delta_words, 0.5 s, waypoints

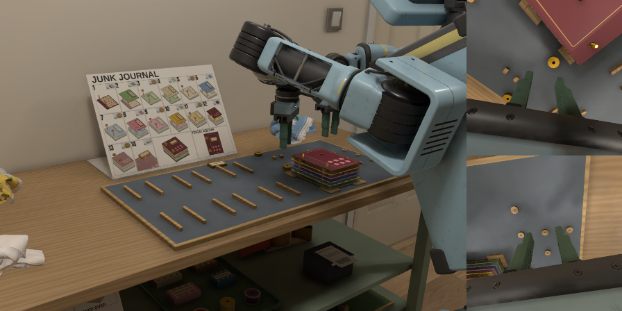R 315 433 1544, 0 100 0, 73 0 68, 36. L 160 425 1394, 1 100 -1, -34 -1 -94, 36. Base. Camera 514, 1 32 95, 100 -3 0

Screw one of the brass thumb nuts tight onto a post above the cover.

R right 0 L left 51 down 19 away 69 ccw 33 close 1
